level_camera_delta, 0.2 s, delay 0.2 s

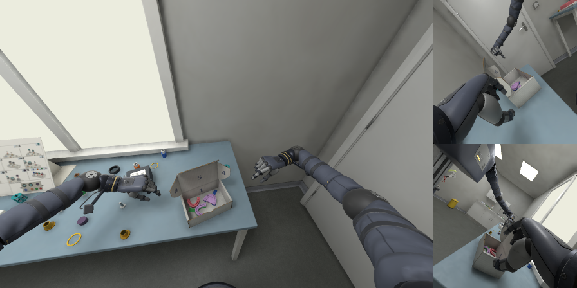R 185 534 386, -65 71 -28, -65 -71 -27, 43, tips 15 7 124, 15 87 126, 6 43 74, -10 40 66, -21 39 60. L -270 564 321, 42 91 7, -89 42 -16, 26, tips 15 -18 124, 15 -75 126, 7 -44 74, -10 -41 66, -21 -39 59. Base. Camera 721, 0 65 76, 100 0 0

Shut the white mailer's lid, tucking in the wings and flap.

R498499500500500500501t500500500m500500500r500500500l500500500 L498500499500500500501t500500500i500500500m500500500r500500499l501500500 B500500575
